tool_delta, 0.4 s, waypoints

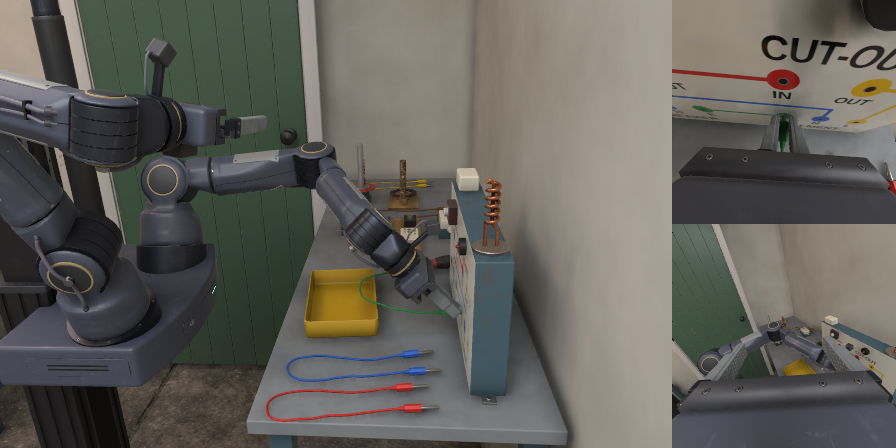R -171 139 819, 41 13 90, 90 11 -42, 110. L 195 545 948, 69 72 -6, -10 1 -99, 13. Base. Camera 625, -2 36 93, 100 5 0

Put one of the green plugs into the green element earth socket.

R500502500 L500502500498499500487 B500499500
